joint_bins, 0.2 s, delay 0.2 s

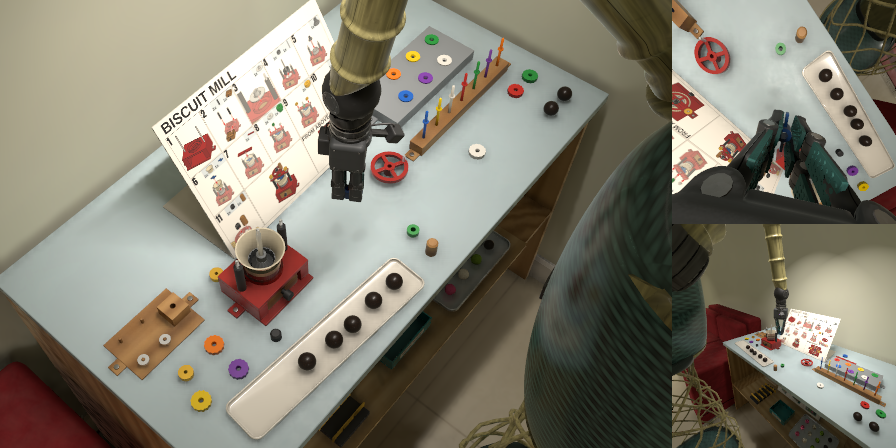R joints 137 -12 5 124 27 -12 -41, 603 -121 986, 0 1 -100, -46 89 1, 13. Torso joints 792. Base. Camera 146 552 2062, 33 -46 -83, -81 -58 0

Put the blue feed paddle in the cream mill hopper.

128 129 135 122 102 122 128 1 129 128 128 128
